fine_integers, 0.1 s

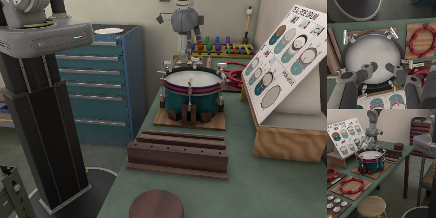R 416 385 215, -5 14 -99, -40 90 15, 20, tips 0 -22 176, 30 124 158, 0 21 178, -30 124 157. Base. Camera 954 -342 468, -59 65 -47, 75 66 -2
41594,38476,21500,6402,-30427,-2384,1969,0,-2244,17595,3034,12385,15783,0,2055,17845,-3034,12426,15705,0,0,0

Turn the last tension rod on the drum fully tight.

36580,38438,21280,12039,-28244,-2267,2001,0,-2318,17596,3034,12379,15786,0,2067,17839,-3034,12409,15692,1,0,1
